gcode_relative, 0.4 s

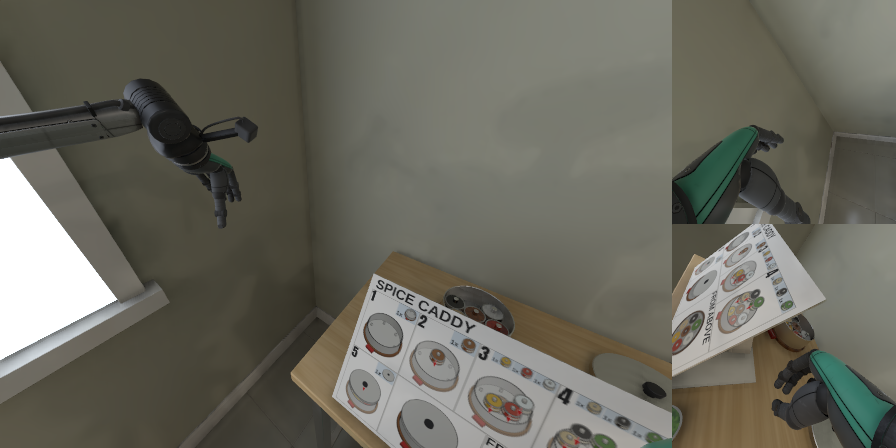R 109 -501 993, 5 1 -100, 98 17 6, 13, tips 15 32 124, 24 61 126, 6 61 126, -10 40 66, -21 40 60. L 554 150 1237, 0 0 -100, -100 0 0, 96, tips 15 12 123, 21 -106 124, 4 -106 125, -13 -107 122, -28 -104 102. Base. Camera 98 -14 1462, 84 -13 -53, -15 -99 0

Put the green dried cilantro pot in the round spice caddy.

T1 G91 G1 X-60.2 Y58.5 Z-28.6 A-0.1 B0.0 C0.3 S13.3
